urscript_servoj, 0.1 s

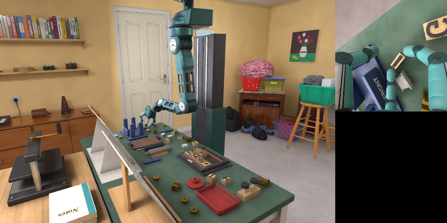R joints 82 -16 105 44 -33 130, 196 -337 33, 24 -37 -90, -48 76 -44, 52, tips 0 -34 153, 30 17 152, -30 17 153. Torso joints 792. Base. Camera 695 1041 526, -43 -86 -26, -89 45 -3
servoj([1.4357, -0.2816, 1.8340, 0.7765, -0.5809, 2.2715])
rq_move(165)
set_thumb([0.000, -0.034, 0.153])
set_index([0.030, 0.017, 0.152])
set_middle([-0.030, 0.017, 0.153])
set_torso([0.792])
set_base([0.000, 0.000, 0.0000])

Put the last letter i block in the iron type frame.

servoj([1.4363, -0.2817, 1.8338, 0.7774, -0.5807, 2.2701])
rq_move(175)
set_thumb([0.000, -0.030, 0.153])
set_index([0.027, 0.016, 0.152])
set_middle([-0.027, 0.015, 0.153])
set_base([0.000, 0.000, 0.0004])
